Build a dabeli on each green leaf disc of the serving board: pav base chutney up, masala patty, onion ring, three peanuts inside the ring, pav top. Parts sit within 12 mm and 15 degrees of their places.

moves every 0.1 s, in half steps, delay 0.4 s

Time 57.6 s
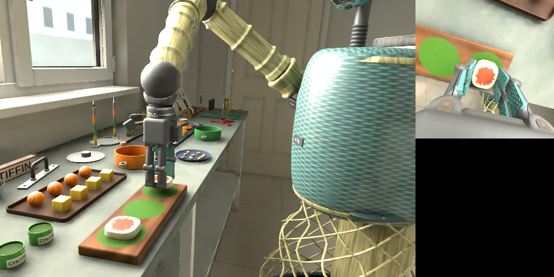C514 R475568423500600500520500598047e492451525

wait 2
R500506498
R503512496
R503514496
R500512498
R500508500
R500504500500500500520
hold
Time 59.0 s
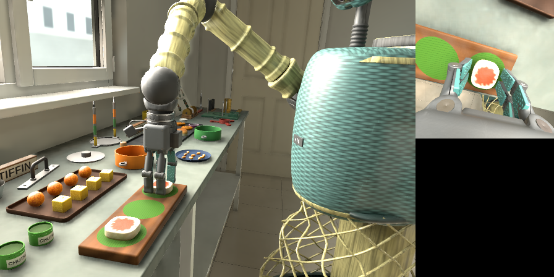C514 R475571422500600500520500598067e491453524

R500460508
R499444524
R498438540500500500496
R494442558
R493456572
R492472590
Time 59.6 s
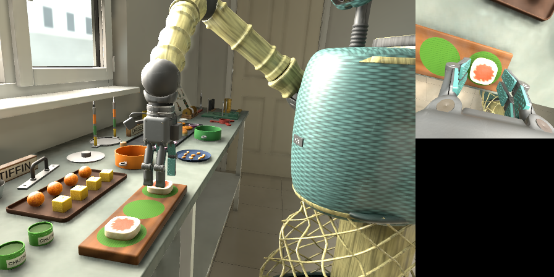C514 R475566424500600500520500598067e492451526

R490486608
R489490622500498500500
R488490628
R488492630
R487492630
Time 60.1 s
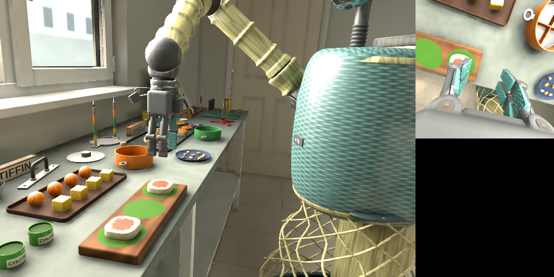C514 R473554446500600500520500598063e497444551

R489492633
R489494633e542526623
R487502630502498498500
R488510628
R488516626
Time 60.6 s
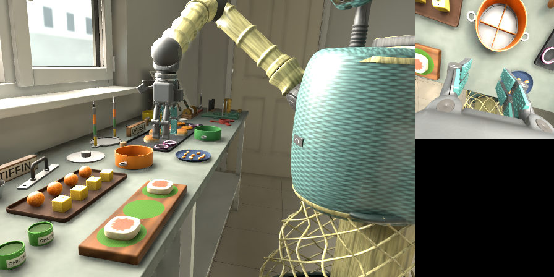C514 R470552478500600499519501598063e504444578

R488518628
R487520630
R487522632502498500500
R487522632e561568598
R488522630e565574593
